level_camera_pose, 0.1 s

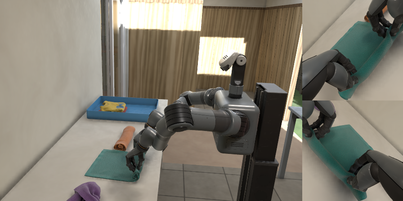R -30 748 1374, 14 99 -2, -98 14 -12, 3, tips 18 39 123, 25 59 125, 6 58 124, -13 52 121. L -51 748 1205, 15 99 -2, 90 -15 -41, 3, tips 17 -38 123, 24 -58 125, 6 -58 124, -13 -53 121. Base. Camera 1605, 1 30 95, 100 -3 0
R493687593514599498402514488003t500500500i500500500m500500500r500500500 L487687551515599498590485459003t500500500i500500500m500500500r500500500 B500500500

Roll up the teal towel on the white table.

R490687594526596495404525488000t503531485i498479491m500490496 L484687552526596495587474459000t504468484i498520492m500511496r500501500
